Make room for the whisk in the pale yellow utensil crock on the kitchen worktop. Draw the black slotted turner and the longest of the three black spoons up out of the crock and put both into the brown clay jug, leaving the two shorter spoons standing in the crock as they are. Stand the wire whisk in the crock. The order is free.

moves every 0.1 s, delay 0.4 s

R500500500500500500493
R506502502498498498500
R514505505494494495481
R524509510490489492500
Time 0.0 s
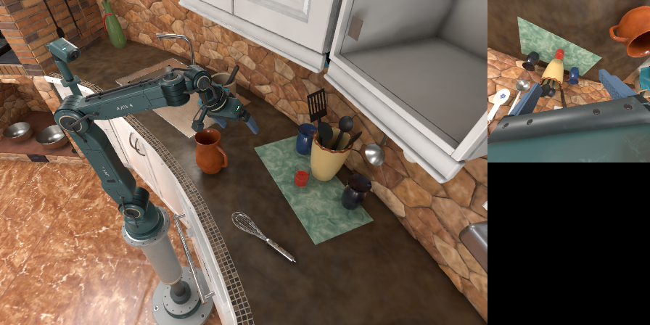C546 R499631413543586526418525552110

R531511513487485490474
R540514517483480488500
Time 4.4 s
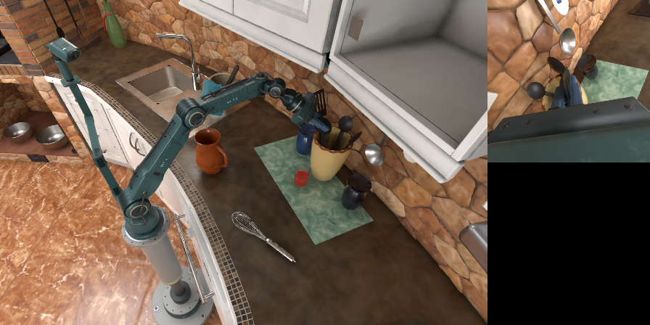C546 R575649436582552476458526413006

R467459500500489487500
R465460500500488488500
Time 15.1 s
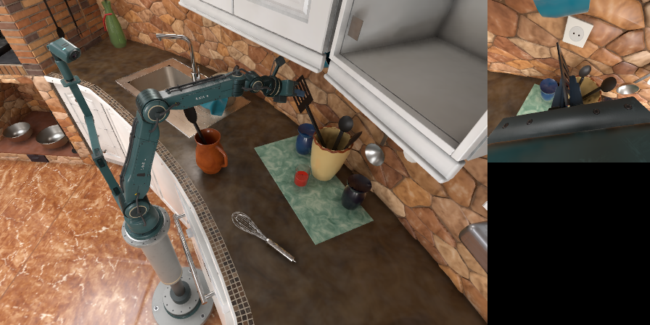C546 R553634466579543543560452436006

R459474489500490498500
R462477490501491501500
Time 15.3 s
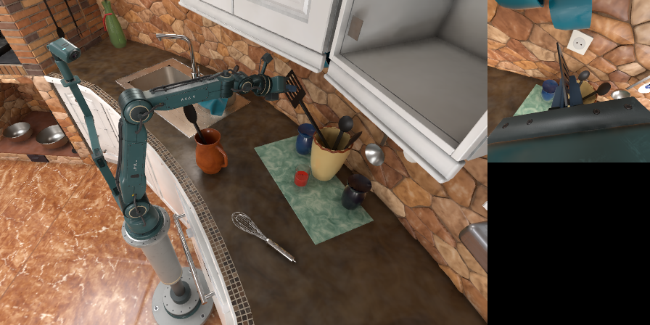C546 R544627463579537549561446442006

R467482491503493506500
R469483490504495510500
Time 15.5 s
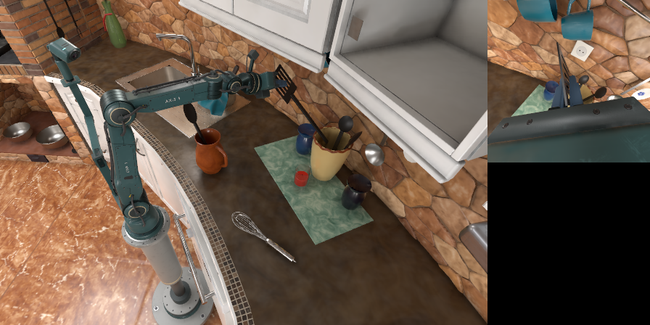C546 R534621461577533555563442448006

R468483489507498517500
R466482487510500523500
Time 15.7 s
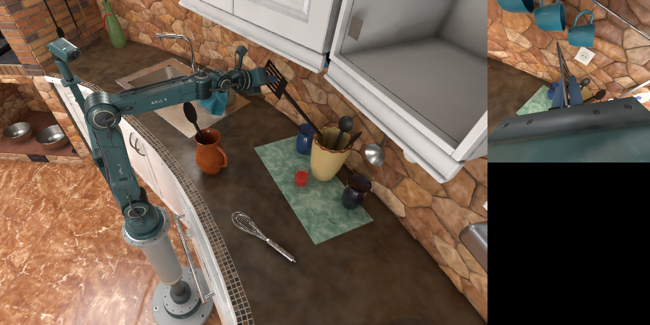C546 R526615458573532561566441452006

R470483487513504527500
R476486488513508529500
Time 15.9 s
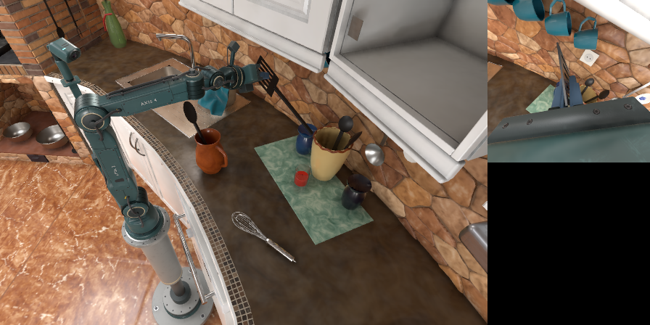C546 R519612456568534565571446454006

R480490489512511530500
R483493489510513530500
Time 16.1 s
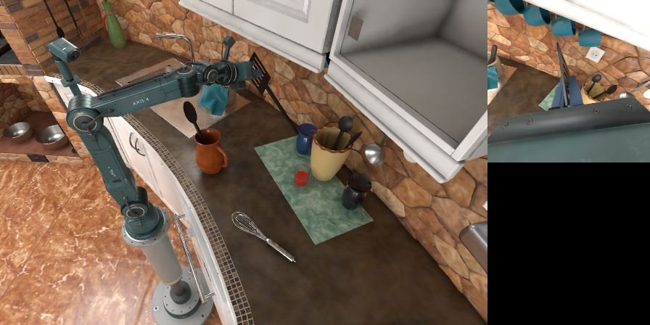C546 R512608454562539568578459452006

R485497491508514529500
R486500493507513527500
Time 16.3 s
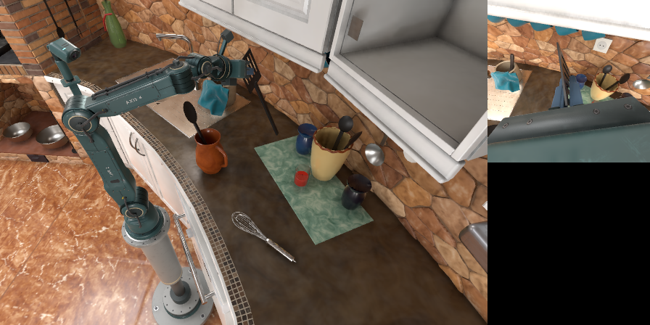C546 R506604451557545569582479446006

R487502494505512525500
R488505496503510522500
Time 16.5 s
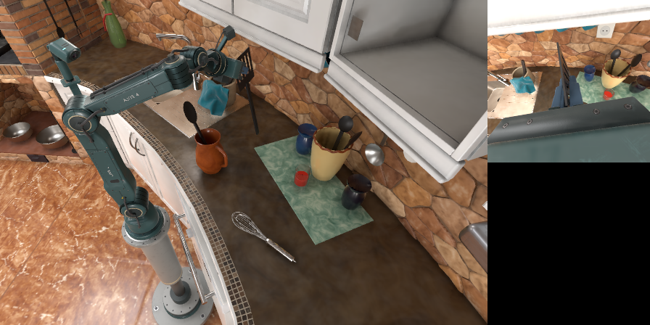C546 R501603449552551569579501439006

R490507498501508519500
R491509500500506515500
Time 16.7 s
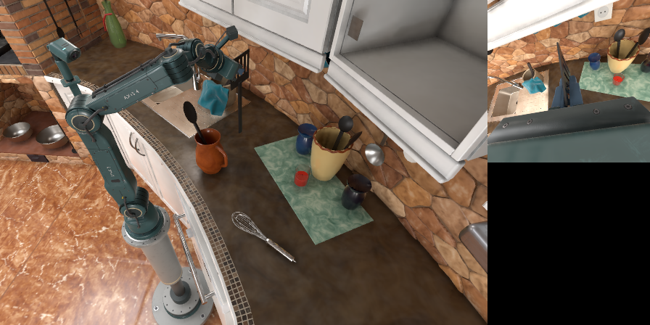C546 R498602447547558566571520432006

R494506501500503509500
hold
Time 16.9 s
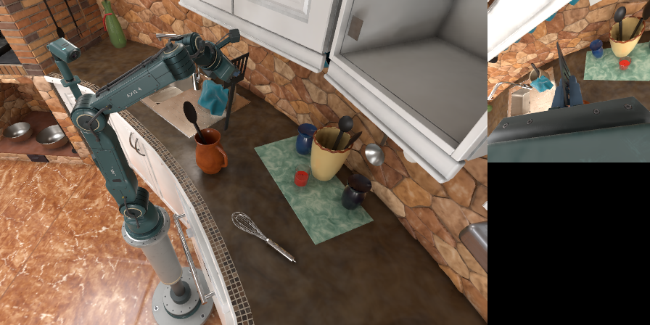C546 R495602446542563565561533428006

hold
hold
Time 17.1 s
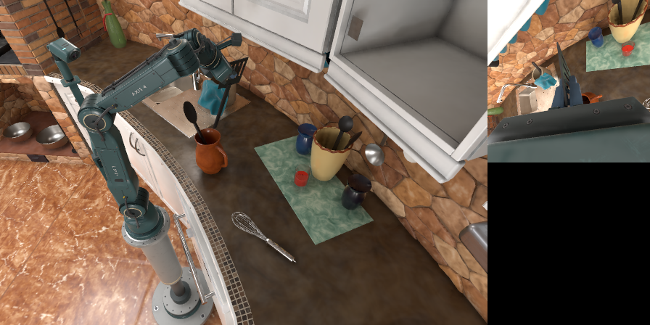C546 R493604445538568563552541425006

R500511506499497499500
R500523513498494498500
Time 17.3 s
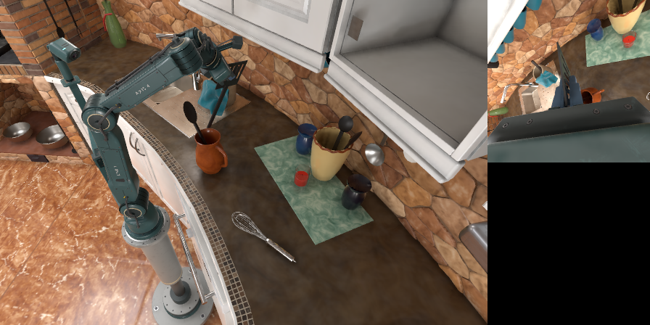C546 R492605445535570562548543424006

R499534520498490496500
R499539523497485496500
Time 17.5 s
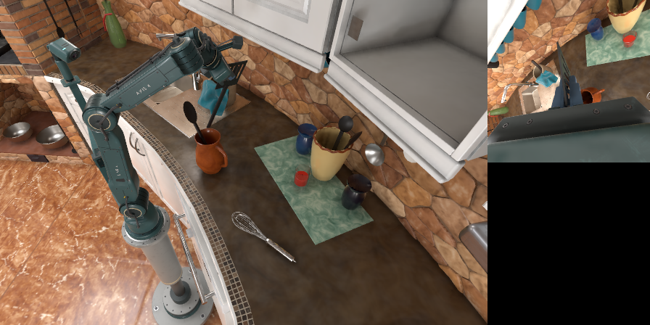C546 R492605445535570562548543424006

R497541525497481496500
R496541525498479496500
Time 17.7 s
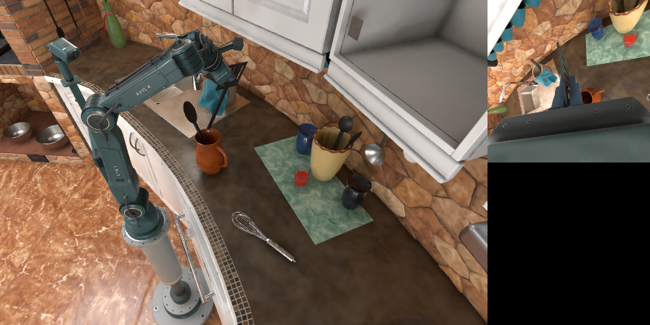C546 R492608447534571562551542425006

R494540523498479497500
R493540522497478498500
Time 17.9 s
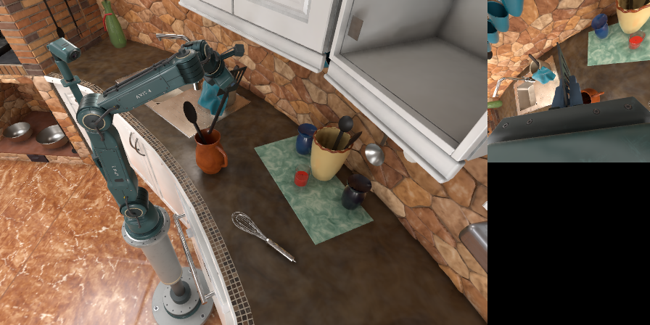C546 R492616451531571564558539429006

R491536520497478499500
R490534518498477499500
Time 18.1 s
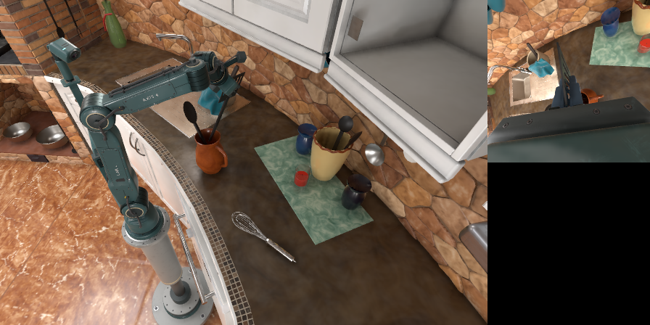C546 R491624457523571566569536437006

R489532516499476500500
R489529515500476501500
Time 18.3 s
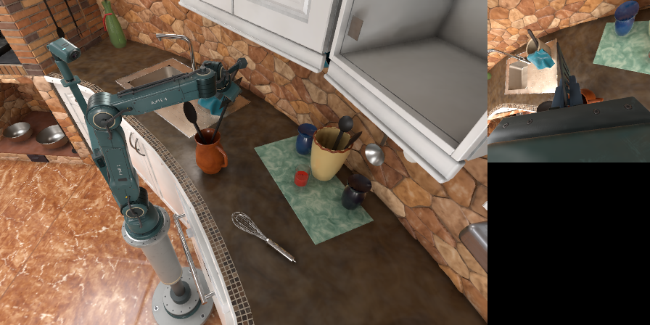C546 R490633462515572568578533448006

R490523512500478501500
R491518508500482501500
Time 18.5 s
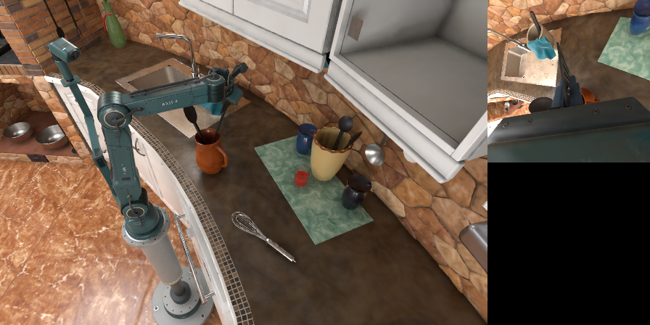C546 R488640466504573568586532461006

R494512505501487500500
R496506503501492500500
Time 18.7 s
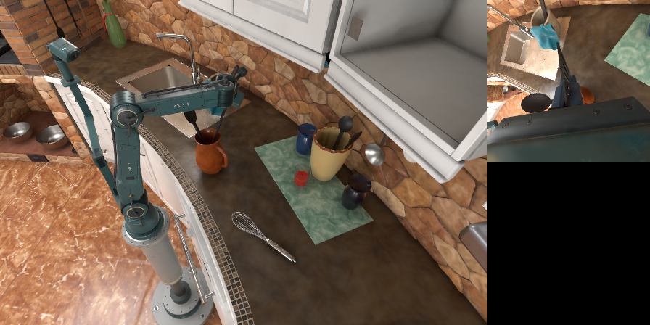C546 R486647469492574567592531476006

R498503502
R500502501500499500535
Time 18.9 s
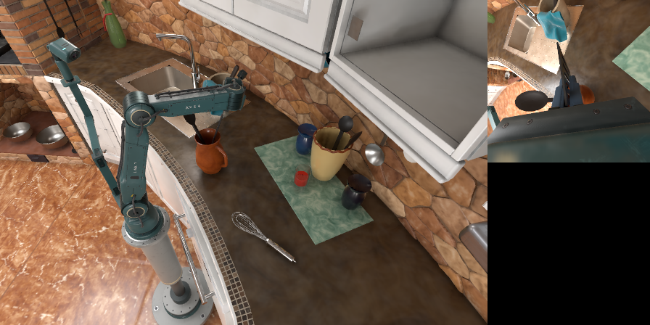C546 R483651471481574565594532491006

R500501501
hold
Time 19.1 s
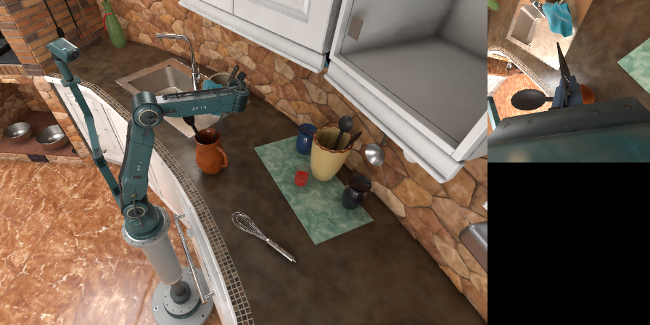C546 R482654472476573564595532499006

hold
hold
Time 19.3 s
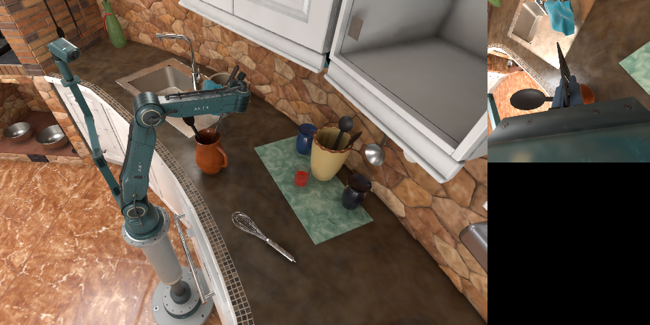C546 R482654472475573563595532500006

hold
hold
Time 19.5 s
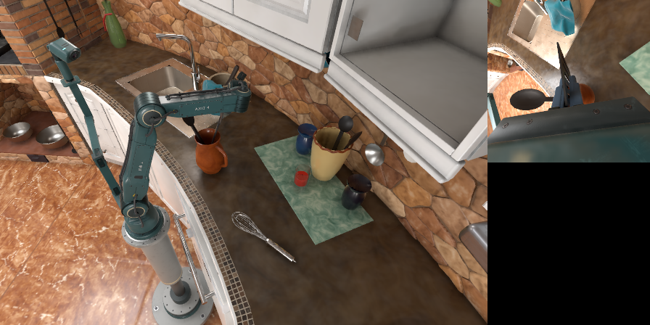C546 R482654472474573563595533501006

hold
R504495489501501497500
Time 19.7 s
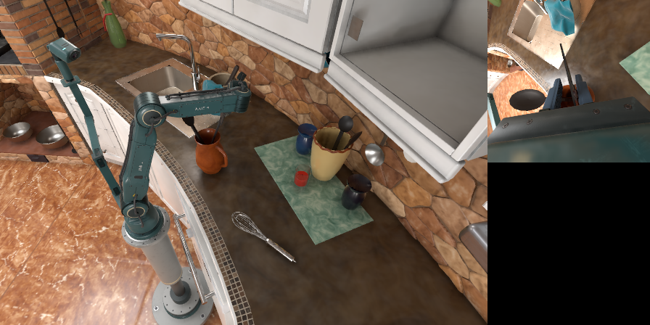C546 R482654473474573563595533501037

R507492476501501494500
R506496462498499491500
R505504454493498488503
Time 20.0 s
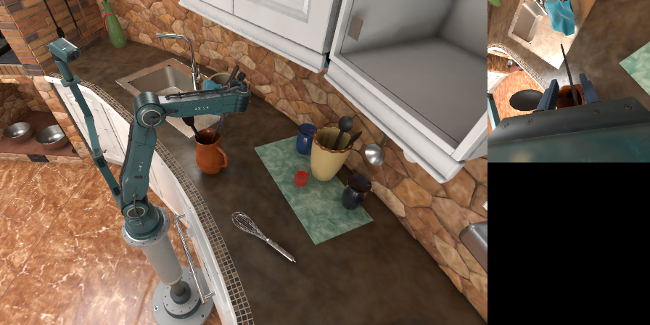C546 R482654473474573563595532501041

R513515449489506489500
R523524447486516492507
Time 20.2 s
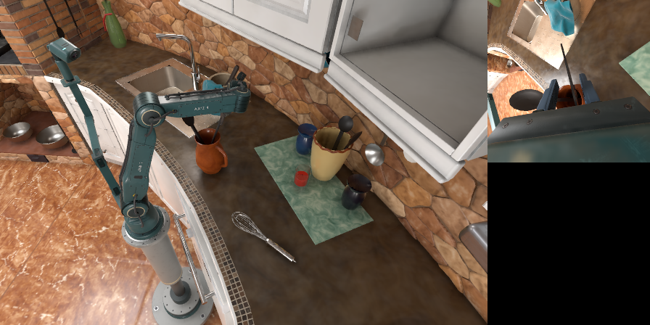C546 R482654471476573564595531500041

R531529447486524495500
R535530447487529498511
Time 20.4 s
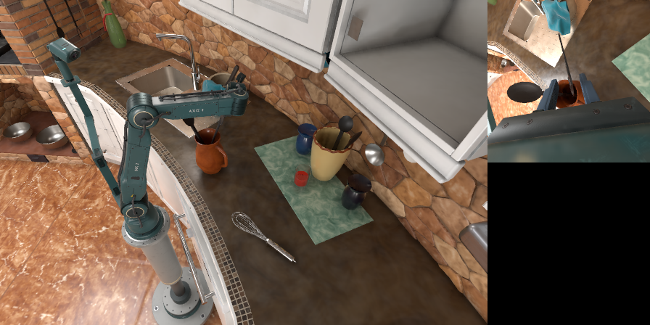C546 R484652464480575563597525500041

R536531447489532500500
R536531448491533501504
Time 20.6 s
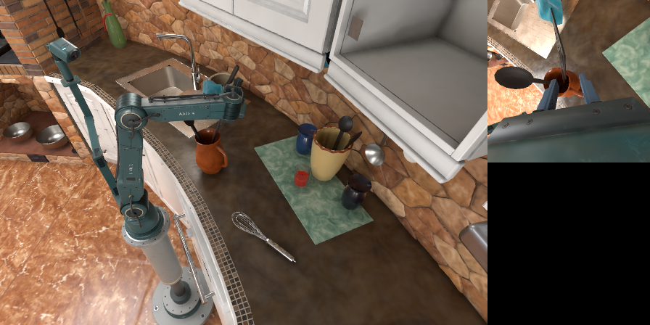C546 R486655453488581558599517496041

R536532447493535503500
R535532446495536504500
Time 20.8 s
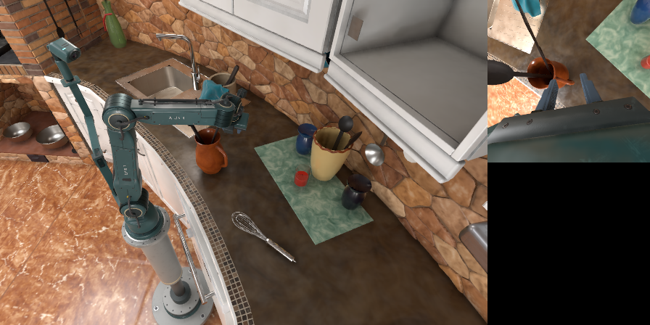C546 R492661443500586551597512479048

R533532446497537505500
R532533446498537505500
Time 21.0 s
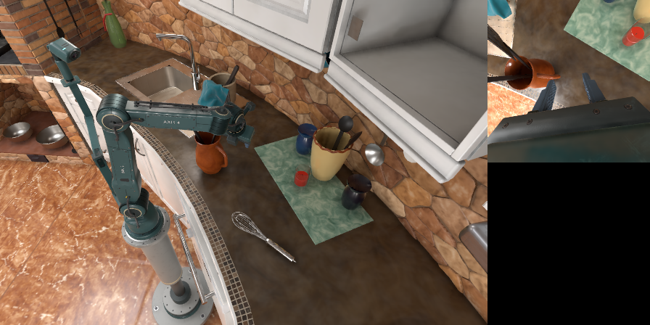C546 R500667432511590543590510458052

R529534447499537506500
R527535446499537507500
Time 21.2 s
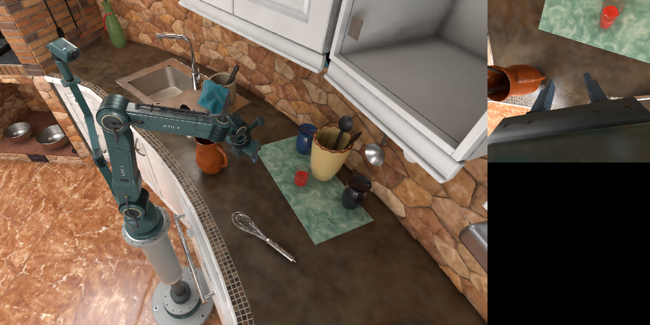C546 R507674421518592535577509437056

R526536445499538508500
R524535446499538509500
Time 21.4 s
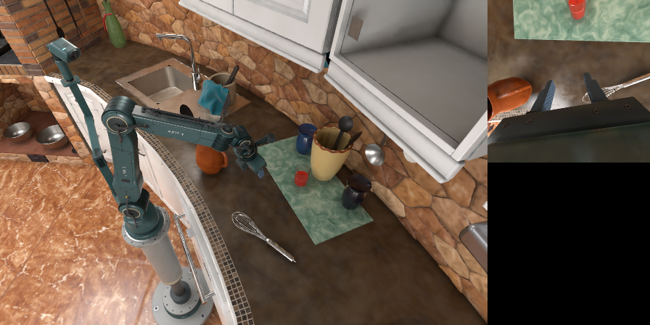C546 R514680410523593528558510419056

R521535448498537510500
R519534450498535510500
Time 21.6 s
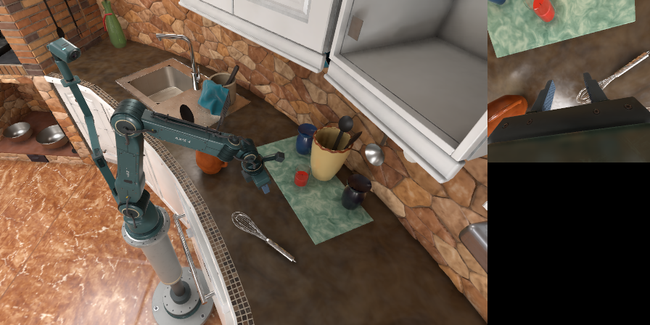C546 R520687399525594521535511407056

R515530456497531509500
R511524464497527508500
